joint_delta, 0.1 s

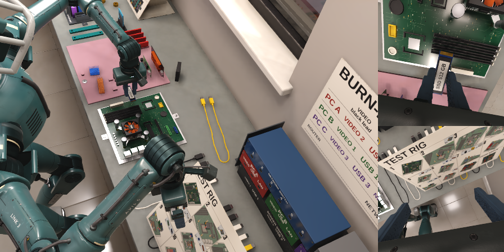R joints 121 65 -86 88 98 -113 27, 446 -401 362, 17 -1 -98, -4 -100 0, 110. L joints 100 44 -108 108 93 -77 -19, 435 182 85, 0 0 -100, -99 -15 0, 20. Torso joints 315. Base. Camera 296 -757 1170, 23 55 -80, 96 -25 11

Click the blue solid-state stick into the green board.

R500500500500500501500500 L484382533415518491539480 B500500500
